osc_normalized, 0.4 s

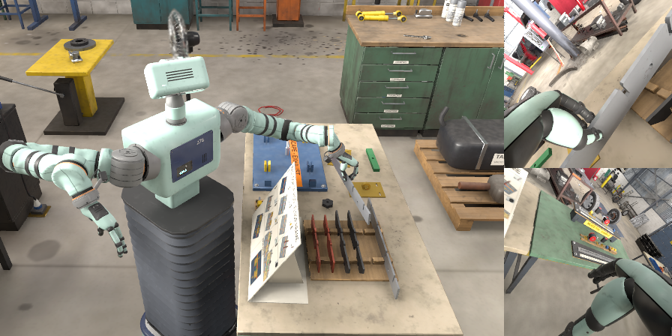R 258 -428 354, 0 0 -100, 100 0 0, 81, tips 13 -10 103, 18 89 104, 3 90 105. L 426 466 157, 1 -1 -100, -76 -65 0, 0, tips 16 -33 105, 20 -46 104, 3 -44 102. Base. Camera 1072 -806 1151, -55 61 -57, 74 67 0

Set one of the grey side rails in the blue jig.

[-0.001, 0.002, 0.001, -0.004, -0.001, 0.000, -1.00, 0.000, 0.000, 0.000, 0.000, 0.000, 0.000, 0.000, 0.000, 0.000, -0.530, 0.249, 0.002, -0.001, 0.012, -0.007, 1.00, 0.000, 0.000, 0.000, 0.000, 0.000, 0.000, 0.000, 0.000, 0.000, 0.000, 0.000, 0.000]
